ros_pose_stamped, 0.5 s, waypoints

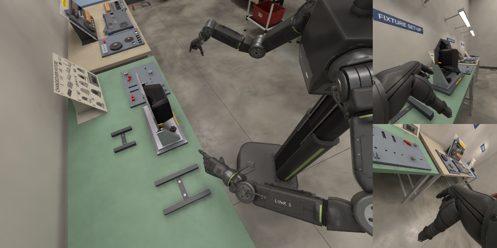R 609 -419 1017, 0 0 -100, 91 -42 0, 61, tips 13 -11 103, 13 89 104, 6 36 63, -8 34 56, -18 32 50. L 444 313 1033, 30 -73 -61, -89 2 -45, 61, tips 13 11 103, 13 -89 104, 6 -37 63, -8 -34 55, -18 -33 50. Base. Camera 421 615 1701, 18 -55 -82, -98 -17 -11
right_pose: {position: {x: 0.6087, y: -0.4189, z: 1.0171}, orientation: {x: 0.841, y: 0.540, z: -0.001, w: 0.002}}
right_gripper: {position: 0.0608}
right_thumb: {thumb_x: 0.0125, thumb_y: -0.0109, thumb_z: 0.1029}
right_index: {index_x: 0.0130, index_y: 0.0890, index_z: 0.1038}
right_middle: {middle_x: 0.0055, middle_y: 0.0361, middle_z: 0.0629}
right_ring: {ring_x: -0.0081, ring_y: 0.0338, ring_z: 0.0559}
right_little: {little_x: -0.0176, little_y: 0.0324, little_z: 0.0503}
left_pose: {position: {x: 0.4436, y: 0.3126, z: 1.0328}, orientation: {x: 0.561, y: -0.702, z: 0.421, w: 0.122}}
left_gripper: {position: 0.0613}
left_thumb: {thumb_x: 0.0129, thumb_y: 0.0108, thumb_z: 0.1032}
left_index: {index_x: 0.0132, index_y: -0.0890, index_z: 0.1038}
left_middle: {middle_x: 0.0055, middle_y: -0.0371, middle_z: 0.0626}
left_ring: {ring_x: -0.0085, ring_y: -0.0340, ring_z: 0.0555}
left_little: {little_x: -0.0182, little_y: -0.0330, little_z: 0.0502}
base: {forward: 0.0000, left: 0.0000, turn_left: 0.000}

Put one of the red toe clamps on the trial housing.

right_pose: {position: {x: 0.6094, y: -0.4203, z: 1.0159}, orientation: {x: 0.841, y: 0.540, z: -0.001, w: 0.001}}
right_gripper: {position: 0.0614}
right_thumb: {thumb_x: 0.0125, thumb_y: -0.0110, thumb_z: 0.1028}
right_index: {index_x: 0.0134, index_y: 0.0892, index_z: 0.1042}
right_middle: {middle_x: 0.0055, middle_y: 0.0361, middle_z: 0.0628}
right_ring: {ring_x: -0.0079, ring_y: 0.0341, ring_z: 0.0560}
right_little: {little_x: -0.0176, little_y: 0.0322, little_z: 0.0509}
left_pose: {position: {x: 0.4445, y: 0.3116, z: 1.0325}, orientation: {x: 0.562, y: -0.702, z: 0.421, w: 0.118}}
left_thumb: {thumb_x: 0.0131, thumb_y: 0.0101, thumb_z: 0.1033}
left_index: {index_x: 0.0137, index_y: -0.0894, index_z: 0.1043}
left_middle: {middle_x: 0.0055, middle_y: -0.0370, middle_z: 0.0625}
left_ring: {ring_x: -0.0088, ring_y: -0.0338, ring_z: 0.0554}
left_little: {little_x: -0.0180, little_y: -0.0331, little_z: 0.0501}
base: {forward: 0.0476, left: -0.0549, turn_left: 0.094}
